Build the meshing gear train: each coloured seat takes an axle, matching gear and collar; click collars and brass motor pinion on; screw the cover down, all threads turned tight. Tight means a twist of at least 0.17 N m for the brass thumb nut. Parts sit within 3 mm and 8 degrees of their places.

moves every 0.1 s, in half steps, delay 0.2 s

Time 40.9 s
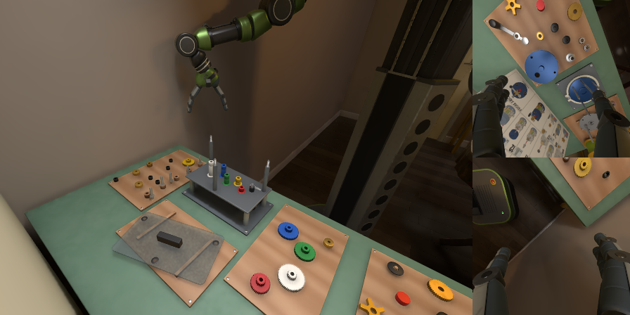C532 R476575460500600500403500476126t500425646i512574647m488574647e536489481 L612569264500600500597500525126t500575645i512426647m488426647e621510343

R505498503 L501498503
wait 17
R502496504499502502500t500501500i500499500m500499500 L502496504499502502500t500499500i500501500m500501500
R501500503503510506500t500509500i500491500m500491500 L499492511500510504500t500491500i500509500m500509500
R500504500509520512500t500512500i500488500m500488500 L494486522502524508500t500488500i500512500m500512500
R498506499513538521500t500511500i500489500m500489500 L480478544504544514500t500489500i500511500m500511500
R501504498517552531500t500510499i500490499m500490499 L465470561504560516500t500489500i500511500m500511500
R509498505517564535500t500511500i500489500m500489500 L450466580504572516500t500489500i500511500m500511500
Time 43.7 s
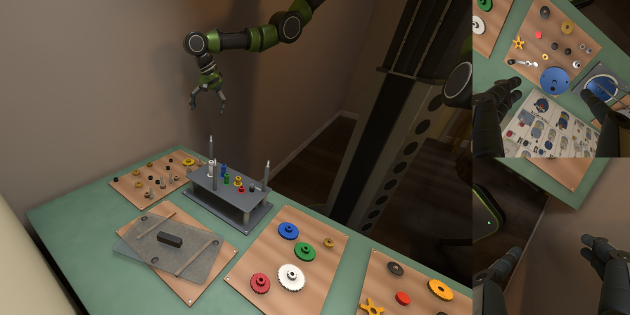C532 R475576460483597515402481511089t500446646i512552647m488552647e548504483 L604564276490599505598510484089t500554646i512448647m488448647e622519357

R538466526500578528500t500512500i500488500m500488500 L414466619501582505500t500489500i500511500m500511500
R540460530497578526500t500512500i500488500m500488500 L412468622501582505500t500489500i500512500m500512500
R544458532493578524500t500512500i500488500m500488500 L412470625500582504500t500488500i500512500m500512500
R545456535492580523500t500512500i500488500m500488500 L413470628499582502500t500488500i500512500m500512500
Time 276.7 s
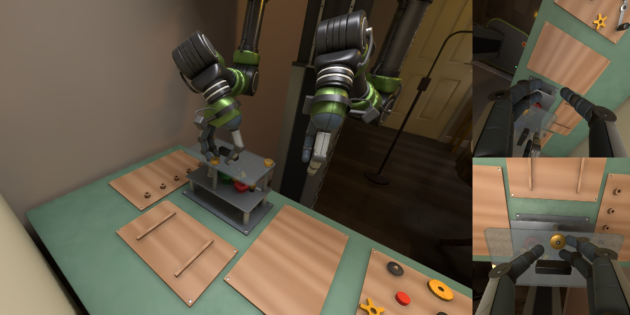C532 R495573366500600499413500549024t500480645i512526648m488516646e510545452 L543560343500600500474500403027t500523645i512479646m488479647e605549407

R447500463i500496499m500504501
R480498438i500500501
R506500432i500502501
R529500461t500507498
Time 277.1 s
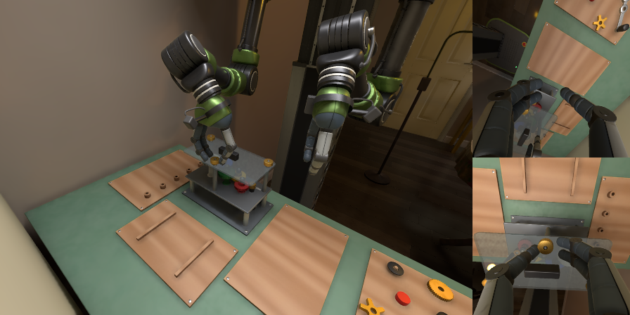C532 R489573364500600500413501549027t500473647i512517646m488518646e508544449 L544560343500600500474500403027t500523645i512479646m488479647e605549407

R539498500
R539498532t500501500i500501500
R539500548t500499501m500494499
R536502553m500488498
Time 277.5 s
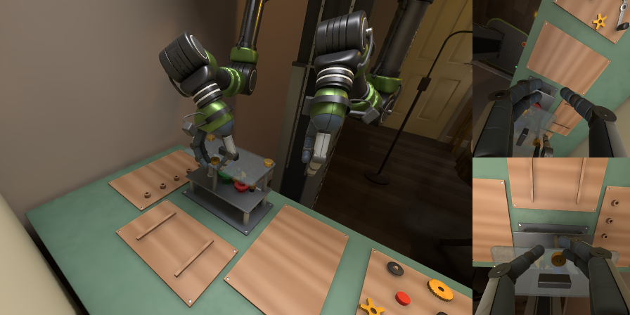C532 R491573358500600500413500549024t500481645i512518647m488527648e507542444 L543560342500600500474500403027t500523645i512479646m488479647e605549407

R525502549m500486497
R495502541i500491498m500489497
R461502528i500487498m500498500
R443500495i500488498m500502501
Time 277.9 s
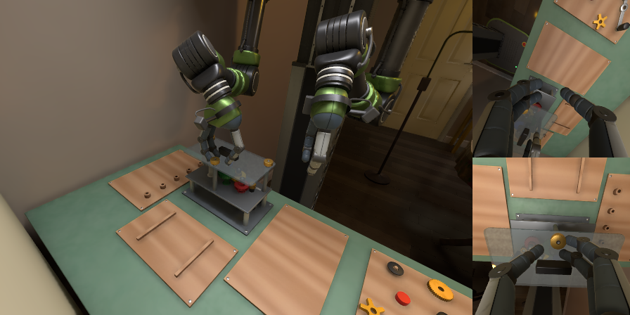C532 R495573366500600499413500549025t500480646i512526648m488516646e510545452 L543560343500600500474500403027t500523645i512479646m488479647e605549407

R447500463i500495499m500503501
R480498438i500501500
R506500432t500506498
R529500461t500507498m500501500
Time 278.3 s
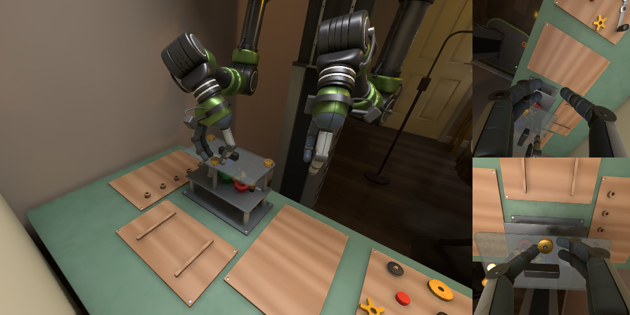C532 R489573364501600499413501549027t500473647i512516646m488518647e508544449 L544560343500600500474500403027t500523645i512479646m488479647e605549407

R539500500
R539498532t500501500
R539500548t500499500m500494499
R536502553m500489498
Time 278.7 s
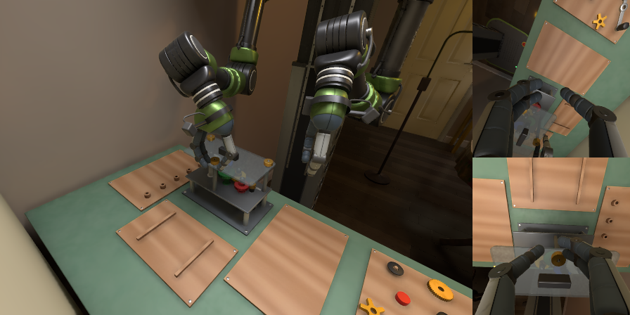C532 R491573358500600500413500549024t500481645i512518646m488526648e507542444 L543560342500600500474500403027t500523645i512479646m488479647e605549407

R525502549m500486497
R495502541i500492498m500489497
R464502528i500488498m500498500
R458500501i500488498m500502501
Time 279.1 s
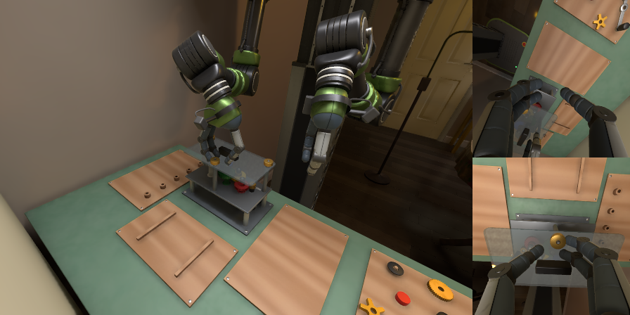C532 R495573365500600499413500549026t500480645i512528648m488518646e510544450 L543560343500600500474500403027t500523645i512479646m488479647e605549407

R473500478i500496499m500504501
R495498472i500501500
R505498475t500502500
hold
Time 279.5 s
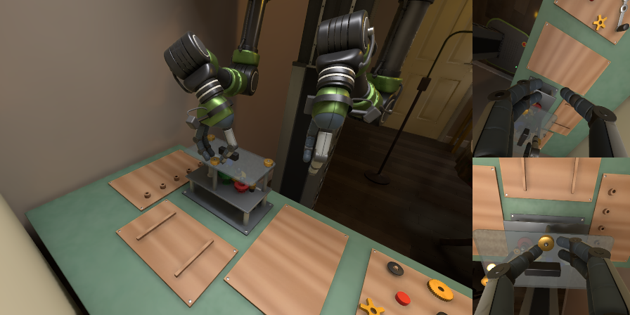C532 R491573365500600500413500549023t500477646i512517646m488519647e508544449 L544560343500600500474500403027t500523645i512479646m488479647e605549407

R506498497t500503500
hold
hold
Rt500499500
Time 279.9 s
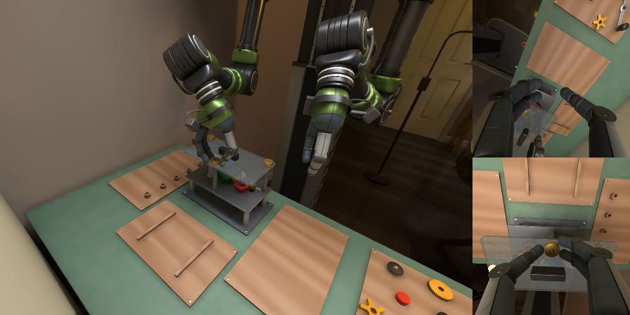C532 R491574363500600500413500549022t500480645i512519646m488519647e508543448 L544560343500600500474500403027t500523645i512479646m488479647e605549407

Rt500499500
R502500501t500505500i500495500m500495500
Rt500505500
Rt500505500m500495500
R501500503t500507497i500495498m500495498
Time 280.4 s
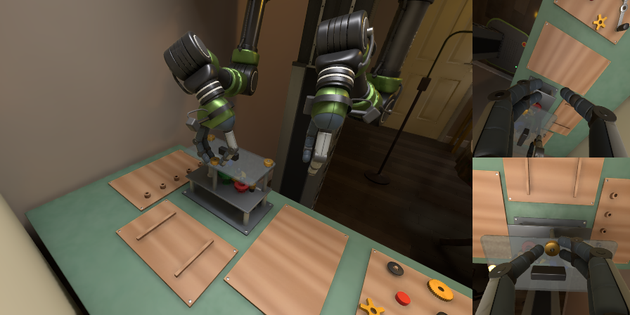C532 R491573363500600500413500549018t500482646i512517647m488517647e508543448 L544560343500600500474500403027t500523645i512479646m488479647e605549407

Rt500520490i500485493m500484493
Rt500527485i500478490m500478490
R501500503500508500500t500529483i500477489m500477489
R501500505500524500500t500532480i500474487m500474487
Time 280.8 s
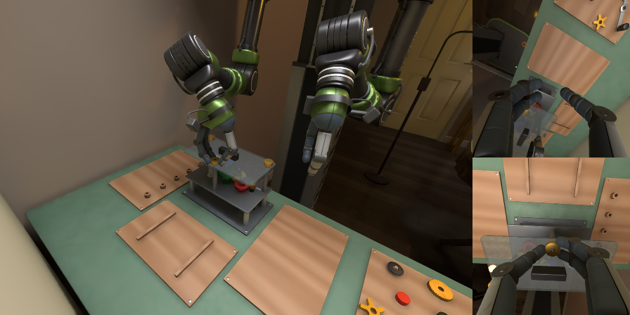C532 R492574363500600500413500549013t500485645i512515646m488516646e508543448 L544560343500600500474500403027t500523645i512479646m488479647e605549407

R501498505500538500500t500532480i500473487m500472486
R501498505500548500500t500532480
R501498505500550500500
R503498506500552500500
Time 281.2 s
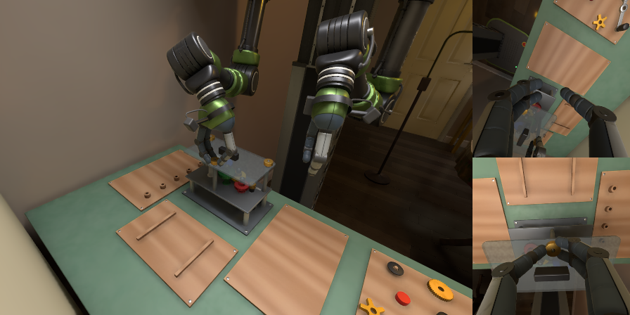C532 R492574363500600500420500560012t500485644i512514646m488515646e509544450 L544560343500600500474500403027t500523645i512479646m488479647e605549407

R503498506500552500500
R504498505500552500500
R504498505498552499500
R504498505498552499500
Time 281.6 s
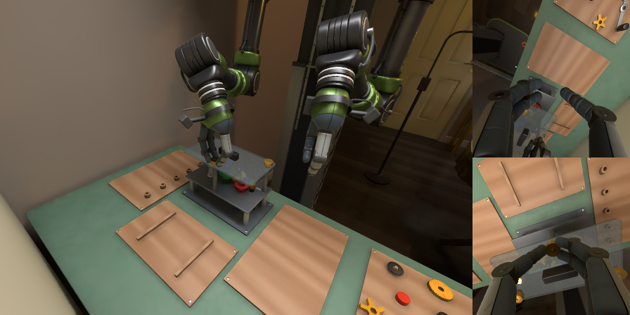C532 R491574363500600500440499580012t500485644i512515646m488515646e511545453 L544560343500600500474500403027t500523645i512479646m488479647e605549407

R504498505498554499500
R504498505500554500500
R506498506500554500500
R507498504500552500500
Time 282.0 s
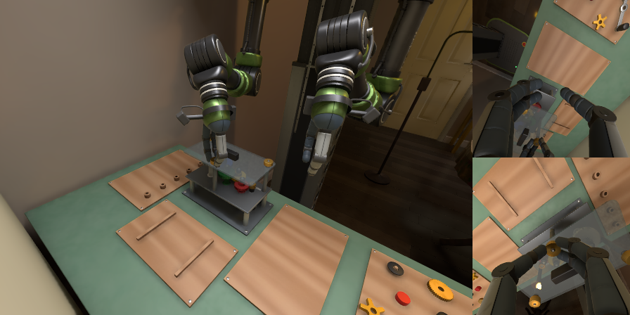C532 R491574363500600500465500594012t500486644i512514646m488515646e513546456 L544560343500600500474500403027t500523645i512479646m488479647e605549407

R507498504498552499500
R507498504498552499500
R507498504498546499500
hold
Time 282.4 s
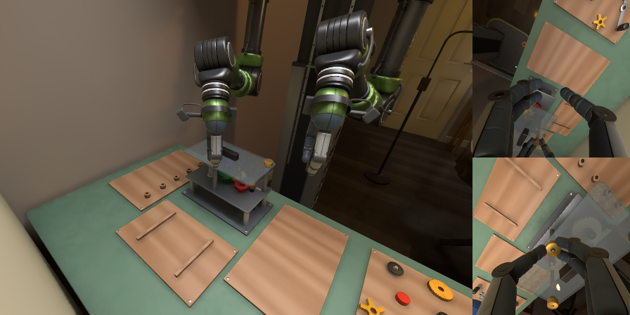C532 R491574363500600500496500600012t500485644i512514646m488515646e515547459 L543560343500600500474500403027t500523645i512479646m488479647e605549407

hold
hold
hold
hold
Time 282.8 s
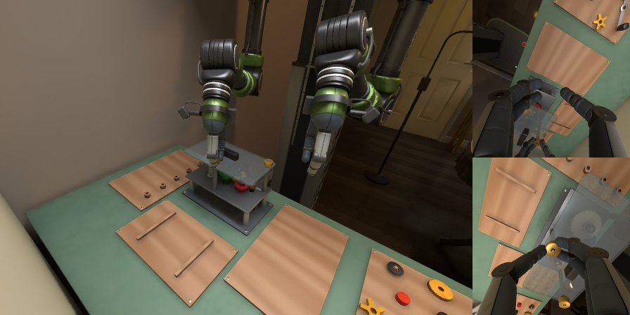C532 R491574363500600500508500600012t500485644i512514646m488515646e515547459 L543560343500600500474500403027t500523645i512479646m488479647e605549408

R505498503500500500500t500518492i500486494m500485494
R502498504500498500500t500499500i500499500m500499500
R502498504500496500500t500499500i500501500m500501500
R502494504500496500500t500498500i500503500m500502500
R501482503500496500500t500498500i500504500m500503500
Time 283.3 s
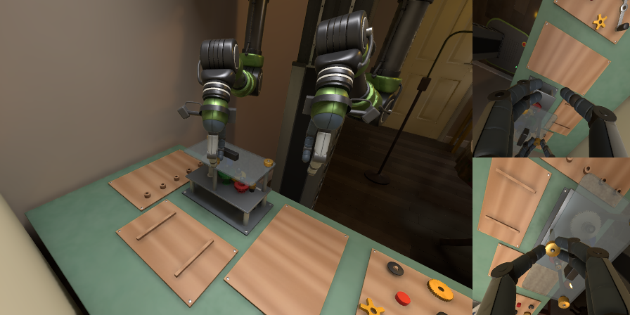C532 R491574363500600500506500600016t500483645i512515646m488516646e515547459 L544560343500600500474500403027t500523645i512479646m488479647e605549407

R500464504500494500500m500503500
R491442516500482500500t500499499
R483428530500470500500t500499500i500502500m500502500
R476424542500460500500t500498500i500502500m500502500
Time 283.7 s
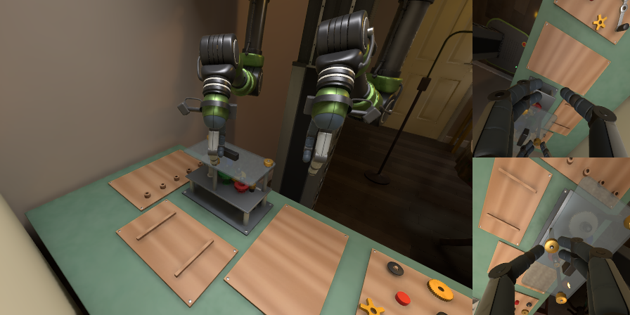C532 R491569364500600500502500600021t500481645i512519646m488519646e514547458 L544560343500600500474500403027t500523645i512479646m488479647e605549407

R471428550500456500500t500498501i500502500
R468430556500454500500t500498501
R467434557500456500500m500501500
R471442550501464498500
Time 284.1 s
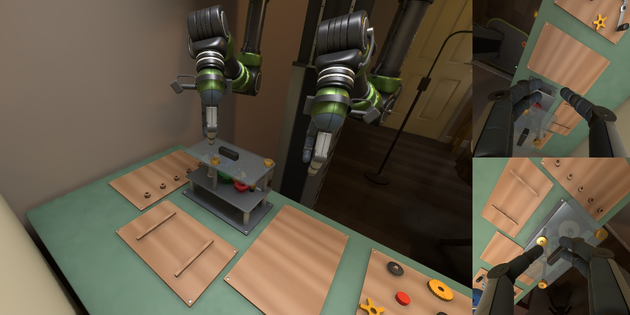C532 R487557371500600500479500598025t500478645i512521646m488521646e512546457 L544560343500600500474500403027t500523645i512479646m488479647e605549407

R476452542501474498500
R486468529
hold
hold
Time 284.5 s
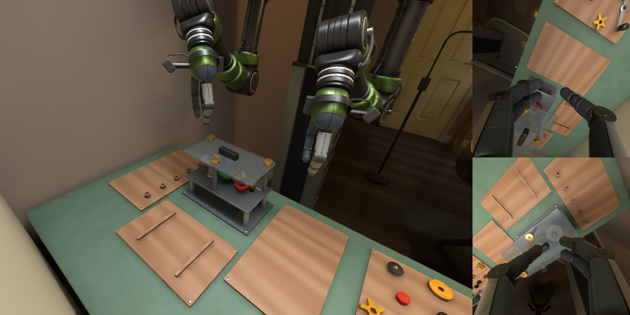C532 R482549378500600500463500593026t500478646i512521646m488521646e508545455 L544560343500600500474500403027t500523645i512479646m488479647e605549407

R501498503
hold
hold
hold
